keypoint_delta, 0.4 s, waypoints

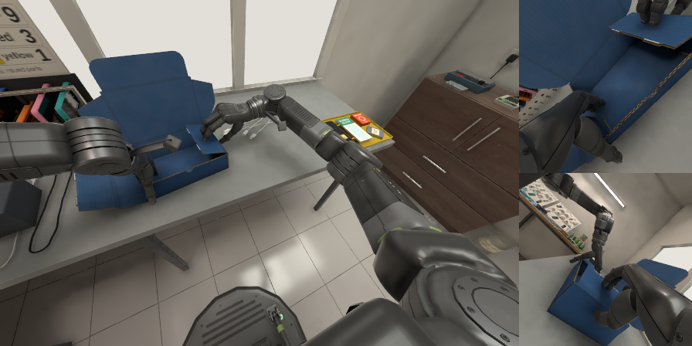R -103 367 408, -62 75 -24, -61 -65 -45, 47, tips 15 16 124, 23 77 125, 7 78 125, -10 40 66, -21 39 60. L -252 419 260, 3 98 -17, 40 -17 -90, 96, tips 13 6 124, 21 -103 125, 3 -108 125, -11 -102 122, -28 -103 103. Base. Head -24 40. Camera 446, 7 79 61, 100 -9 0

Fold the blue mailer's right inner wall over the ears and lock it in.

R471501483555522533534547516t500500500i501501500m500500500r500500500l501500500 L500504501500499500504501491t500498501i500498499m498503501r503502501l500499500 B500500500
